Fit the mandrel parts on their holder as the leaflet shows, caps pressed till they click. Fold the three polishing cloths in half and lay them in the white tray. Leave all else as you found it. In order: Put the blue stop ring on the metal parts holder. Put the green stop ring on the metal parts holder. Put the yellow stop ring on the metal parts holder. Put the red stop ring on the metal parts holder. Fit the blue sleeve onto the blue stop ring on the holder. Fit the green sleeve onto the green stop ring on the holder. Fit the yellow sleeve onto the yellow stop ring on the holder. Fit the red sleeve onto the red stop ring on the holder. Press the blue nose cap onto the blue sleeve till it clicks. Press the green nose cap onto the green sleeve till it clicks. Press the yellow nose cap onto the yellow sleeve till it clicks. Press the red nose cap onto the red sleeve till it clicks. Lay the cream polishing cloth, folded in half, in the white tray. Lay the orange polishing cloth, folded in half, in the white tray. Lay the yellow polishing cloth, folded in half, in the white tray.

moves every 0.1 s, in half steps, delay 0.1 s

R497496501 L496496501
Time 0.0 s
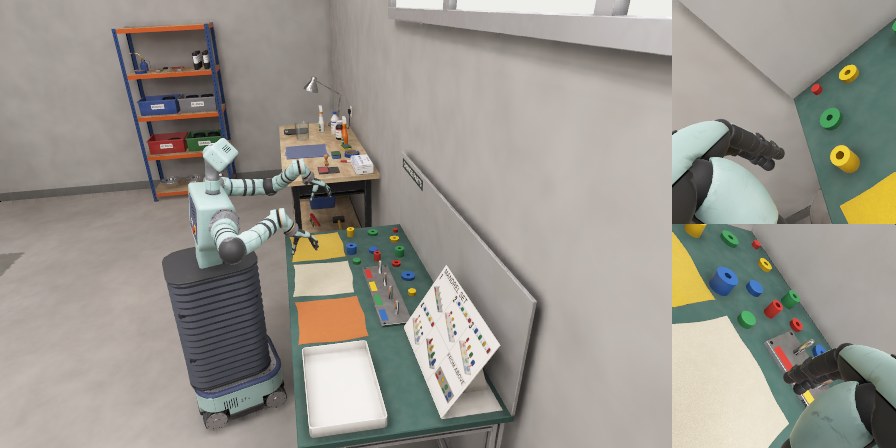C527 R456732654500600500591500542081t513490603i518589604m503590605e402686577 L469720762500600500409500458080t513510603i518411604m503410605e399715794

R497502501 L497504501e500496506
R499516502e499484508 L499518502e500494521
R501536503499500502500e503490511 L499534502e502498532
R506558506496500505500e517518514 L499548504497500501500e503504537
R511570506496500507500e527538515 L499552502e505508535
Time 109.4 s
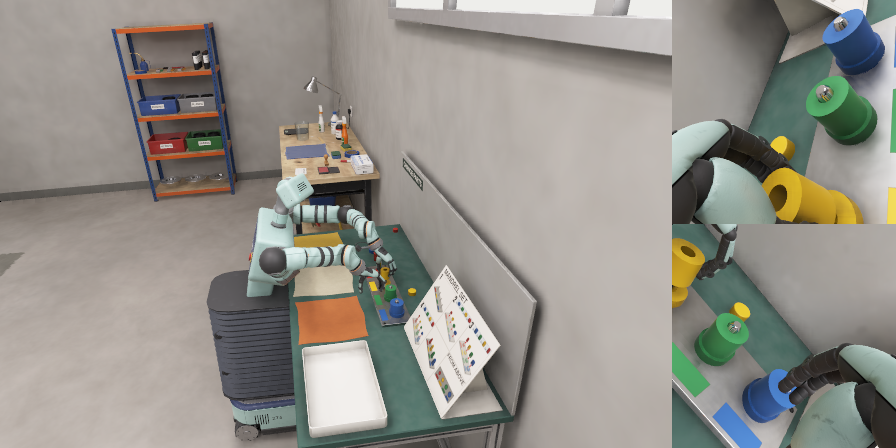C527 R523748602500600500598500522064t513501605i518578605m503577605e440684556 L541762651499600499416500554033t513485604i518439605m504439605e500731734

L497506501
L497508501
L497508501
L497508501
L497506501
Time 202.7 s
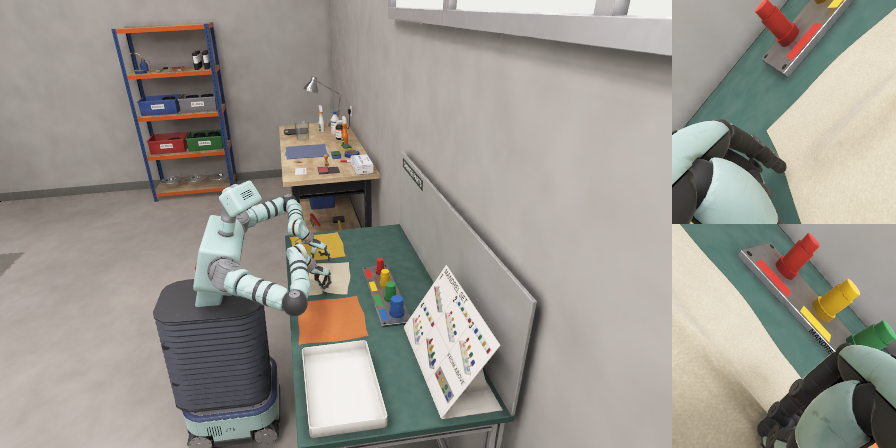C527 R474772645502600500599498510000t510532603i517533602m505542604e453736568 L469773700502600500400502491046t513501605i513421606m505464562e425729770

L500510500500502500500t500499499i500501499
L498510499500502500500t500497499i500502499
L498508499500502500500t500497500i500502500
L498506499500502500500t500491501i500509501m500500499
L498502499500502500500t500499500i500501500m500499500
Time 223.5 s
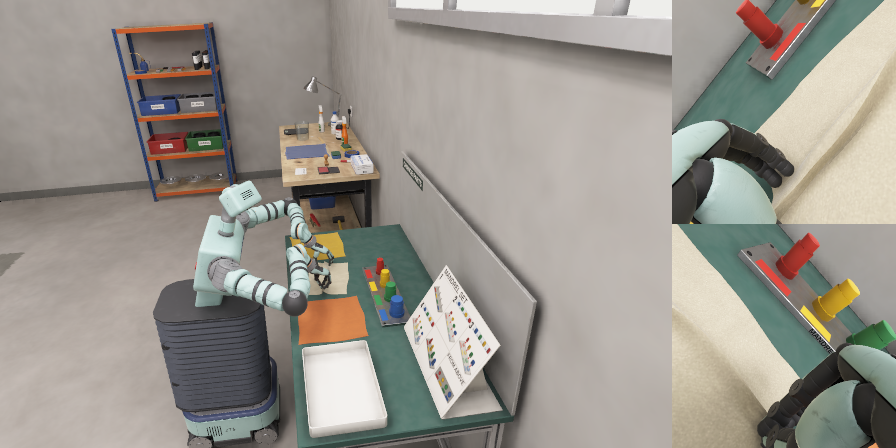C527 R474772645502600500599498510000t510532603i517533602m505542604e453736567 L472778698502600500400502497046t513490604i518432605m503431605e426733769

L498508499
hold
hold
L497506501501500498500m500501500
hold
hold
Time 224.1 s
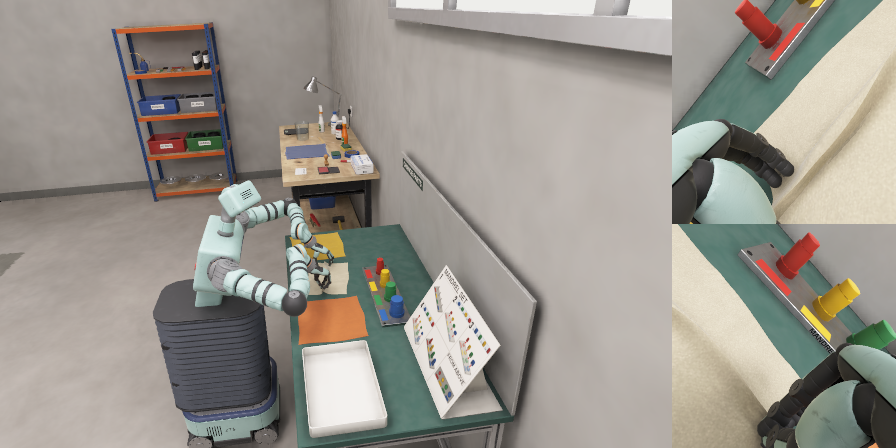C527 R474773645502600500599498510000t510532603i517533602m505542604e453736567 L471778698502600500400502497045t512490604i518432605m503431605e426734769

Lt501500501
hold
Lt502501501
hold
Lt501499500i500502500m500502500
L497506501t501493500i500508500m500507500
Lt500489500i500512500m500512500
Lt500488500i500512500m500512500
Lt501495500i500503500m500501500
Lt502480496i500510497m500504499
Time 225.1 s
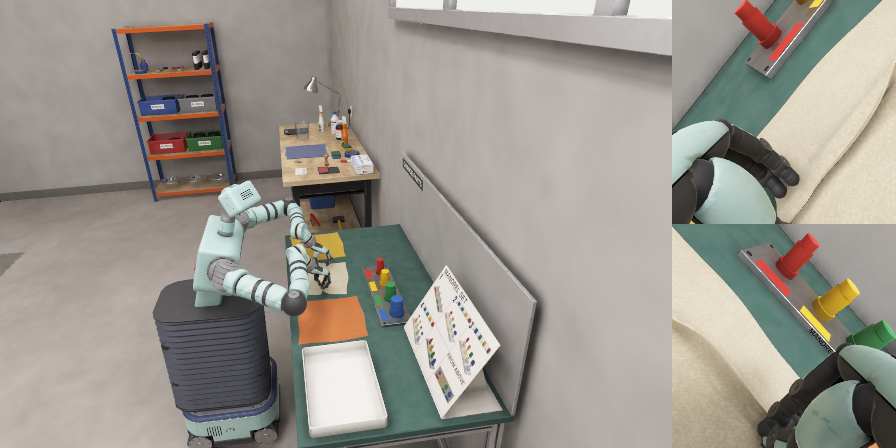C527 R474772644502600500599498510000t510532603i517533602m505542604e453736567 L471778698501600500400501497031t512487605i518443606m503443605e426733769

L502506501t503467490i499517494m500508497
Lt504462486i499520492m500511496
Lt504470488i499515494m500510497
Lt502481491i500512495m501509497
L497502503i500513495m501506499
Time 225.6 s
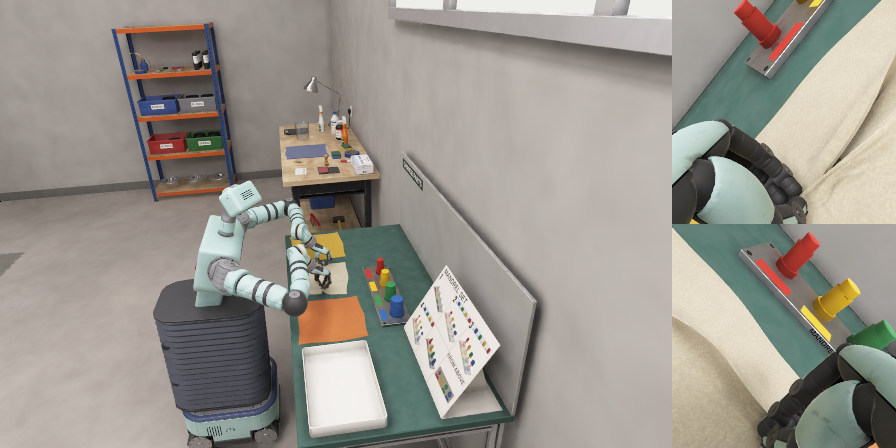C527 R474773645502600500599498510000t510532603i517533602m505542604e453736567 L472778698502600500400502497001t514466601i516454602m503452602e426734769

L497504501t502484494i500512496
L497504501t501489496i499510497m500503500
Lt500494499i500507499m500502501
Lt500497500i500505499m499501501
Lt500499501i500503500
Li500503500
Lt500499500
Lt500496499i500505499m500502500
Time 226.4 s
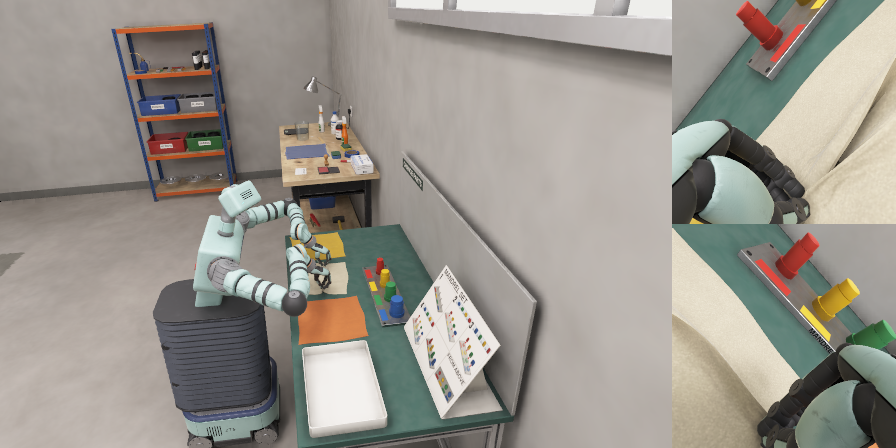C527 R474772644502600501599498510000t510532603i517533602m505542604e453736567 L472778698503600500400503497001t514467603i517454605m503453604e426734769

L497506501t500490496i500509497m501504499
Lt501489496
L495504503i500509497m500504499
hold
Lt500488495i499510496
Lm500504498
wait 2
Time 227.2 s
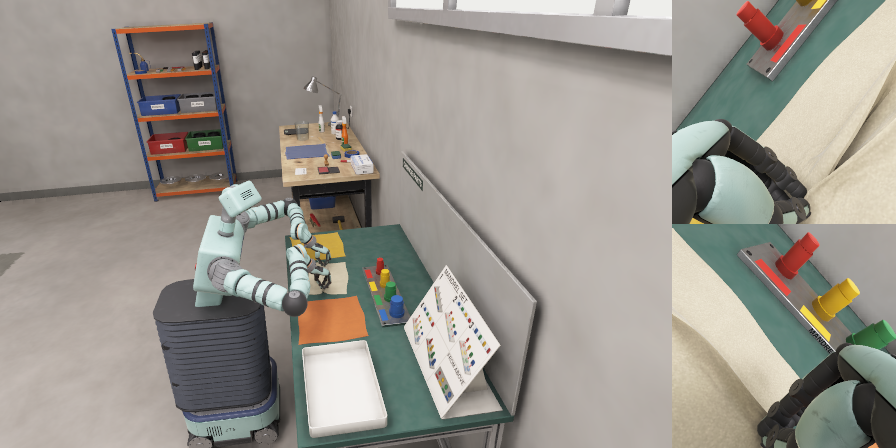C527 R474772644502600501599498510000t510532603i517533602m505542604e453736567 L472778698503600500400503497000t514467603i518455605m503454604e426734769

L497494501
L497492503
L495490503
L496484499
L498480499
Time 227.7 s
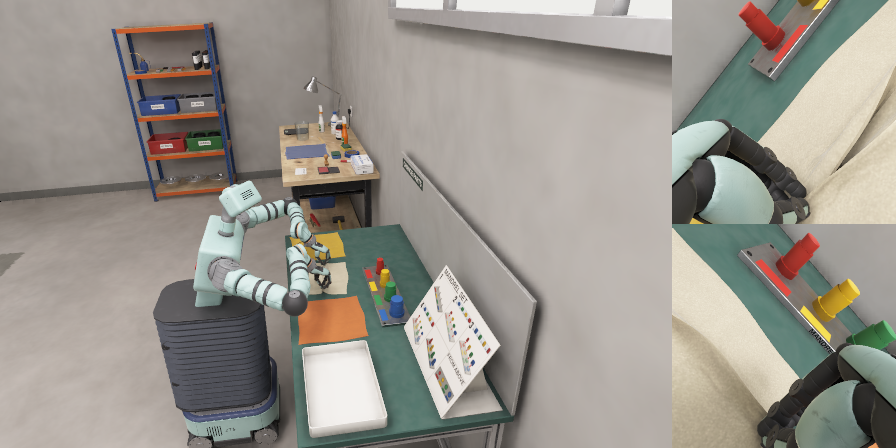C527 R474772645502600500599498510000t510532603i517533602m505542604e453736567 L471776698502600500400502497000t514467603i517455605m503455604e425733769

L498478499
L498480499
L498484499
L498490499
hold
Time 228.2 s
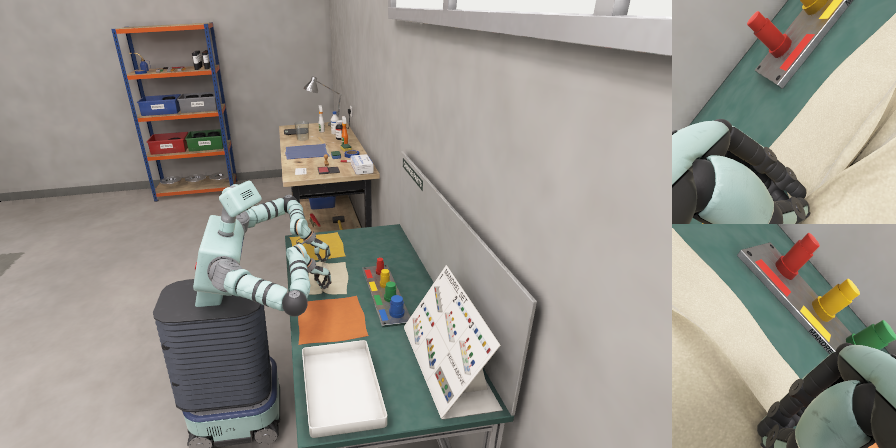C527 R474772645502600500599498510000t510532603i517533602m505542604e453736567 L471772698502600500400502497000t514467603i517455605m503455604e426730769

hold
R498490499 L496490499
R498480499 L496482501500498500500
R500472500 L496472501499496502500
R502464501499500502500 L496464501499496502500
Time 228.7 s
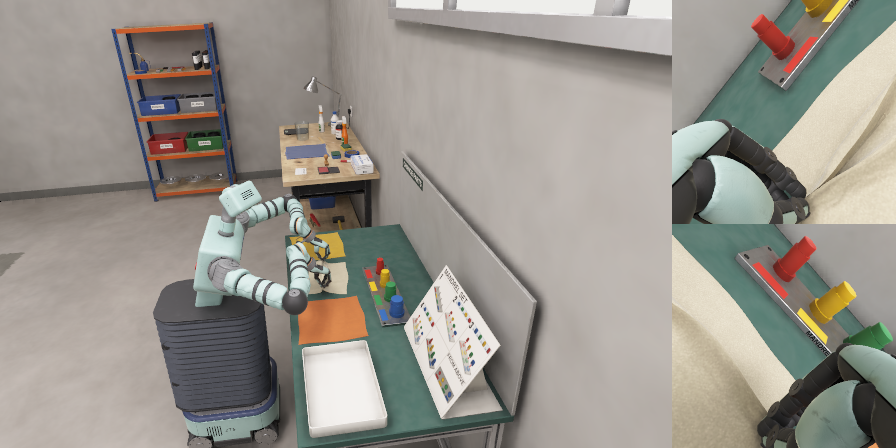C527 R474770645502600500599498510000t510532603i517533602m505542604e453735567 L471770698502600500400502496000t514467603i517455605m503455604e426728769

R503458499 L496458501501496503500
R501452498499498502500 L494454500501494503500
R500450500 L494452500499494502500
R502450501 L494452500499496502500
R502452501 L496452501500496500500
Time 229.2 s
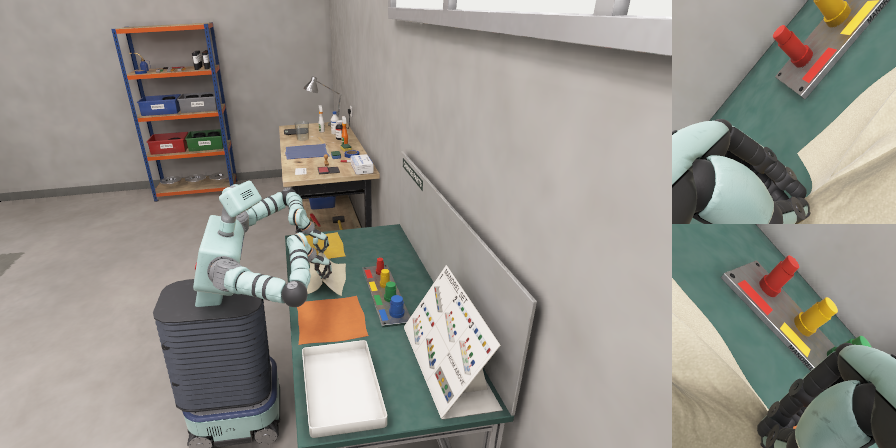C527 R475758644501600500599499511000t510532603i517533602m505542604e453726568 L470758698500600500400500491000t514467603i517455605m503455604e426720768

R500452500 L497450501500496500500
R500450500499498502500 L498450499
R500450500e501482504 L496452499500498500500
R498452499 L496454501
R498452499 L496452501
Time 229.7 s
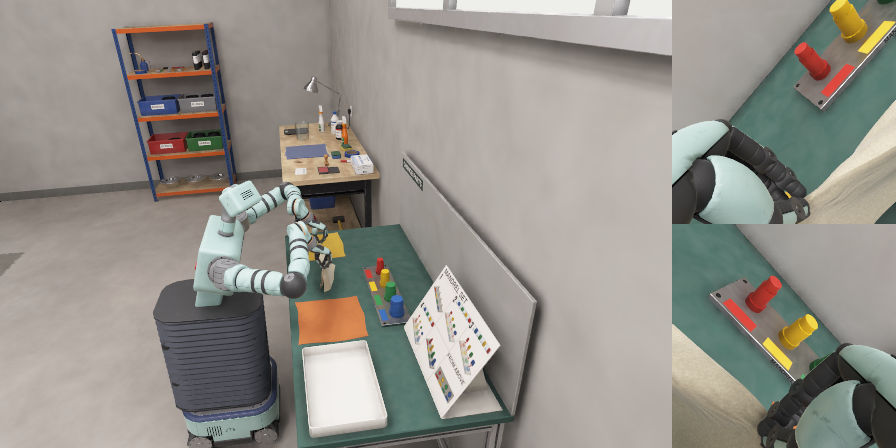C527 R476746644500600500599500512000t510532603i517533602m505542604e453718568 L470746698500600500401500489000t514467603i517455605m503455604e425710767

R500450500501498498500 L497450501500498500500
R500450500 L498452499
R498456499 L496458499
R498464499 L496464501
R498472499 L497470501500498500500
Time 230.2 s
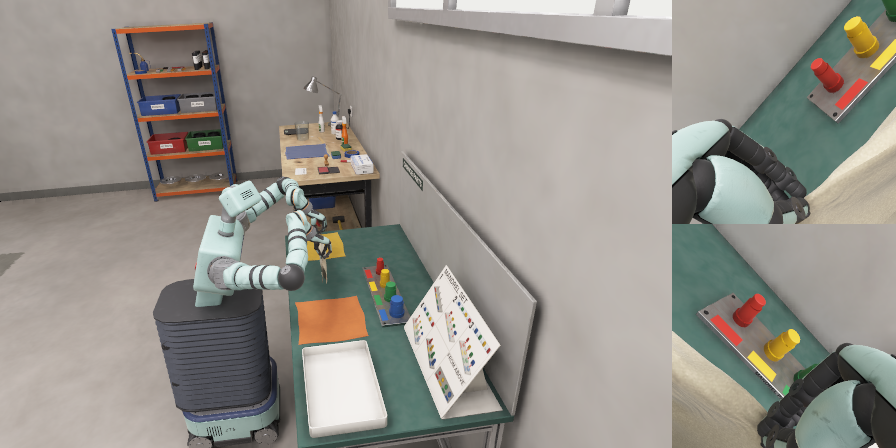C527 R476734644500600500599500513000t510532603i517533602m505542604e452710569 L469734698500600500401500488000t514467603i517455605m503455604e423703766

R498478499 L498478499
R498486499
hold
L498496499
hold
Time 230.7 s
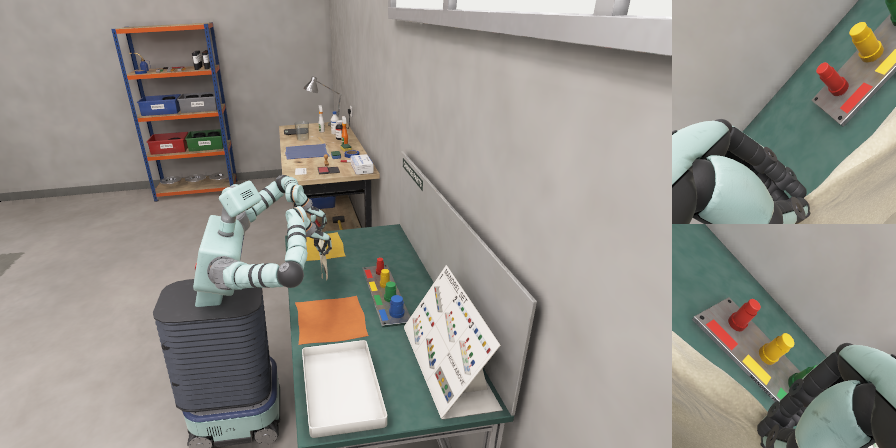C527 R476730644500600500599500513000t510532603i517533602m505542604e451707569 L469731699500600500401500487000t514467603i517455605m503455604e423700766

hold
hold
hold
hold
hold
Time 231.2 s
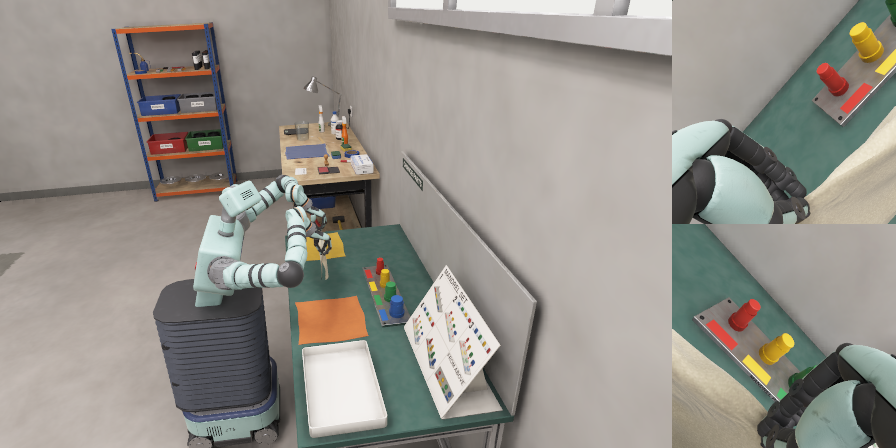C527 R476730644500600500599500513000t510532603i517533602m505542604e451707569 L469730699500600500401500487000t514467603i517455605m503455604e423700766

hold
hold
hold
R504498501 L504498501
R512498502 L512498502
